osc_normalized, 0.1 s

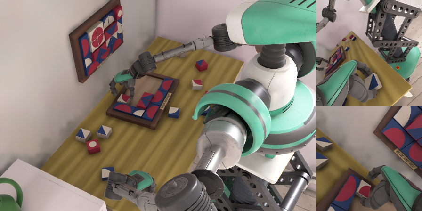R 569 61 58, 1 1 -100, 96 27 1, 56, tips 15 11 125, 24 82 126, 7 82 126, -10 40 61, -22 39 55. L 211 362 28, 0 1 -100, -4 100 1, 40, tips 15 -18 125, 24 -72 126, 6 -72 125, -10 -40 66, -21 -40 59. Base. Camera -163 788 1045, 42 -56 -72, -79 -61 1

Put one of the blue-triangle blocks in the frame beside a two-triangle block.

[0.000, -0.088, 0.024, -0.004, 0.004, -0.114, -0.19, 0.000, 0.000, 0.000, 0.000, 0.000, 0.000, 0.000, 0.000, 0.000, 0.000, 0.000, 0.000, 0.000, 0.000, 0.000, 0.015, -0.019, 0.058, 0.000, 0.000, 0.021, 0.50, 0.002, -0.007, -0.001, 0.000, 0.000, 0.000, 0.002, 0.006, -0.001, 0.000, 0.000, 0.000, 0.000, 0.000, 0.000, 0.000, 0.000, 0.000]
